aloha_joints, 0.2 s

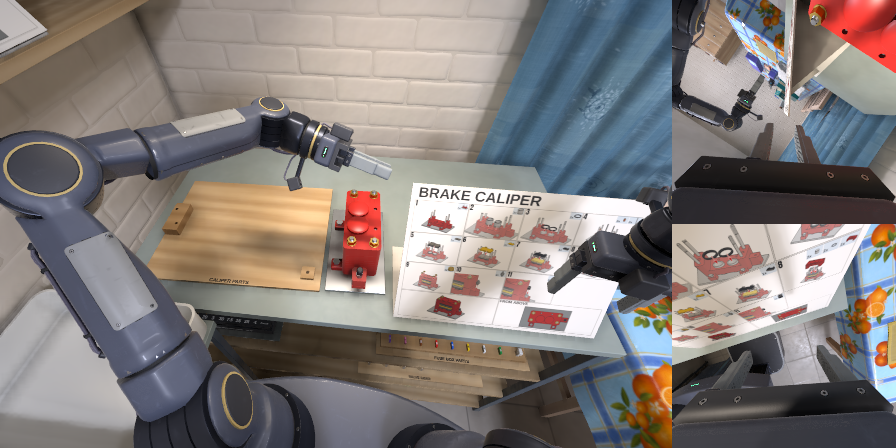R joints -62 -10 -62 106 -30 80 13, 341 -339 1023, 0 0 -100, -14 -99 0, 92. L joints 30 35 50 90 32 61 115, 477 15 1107, -7 -96 -27, 87 7 -48, 30. Torso joints 452. Base. Head 12 50. Camera 47 15 1461, 62 13 -77, 20 -98 0
[0.520, 0.612, 0.875, 1.563, 0.558, 1.072, 2.005, 0.27, -1.080, -0.183, -1.089, 1.843, -0.523, 1.401, 0.232, 0.84, 0.452, 0.000, 0.000, 0.000, 0.203, 0.878]

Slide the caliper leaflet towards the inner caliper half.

done
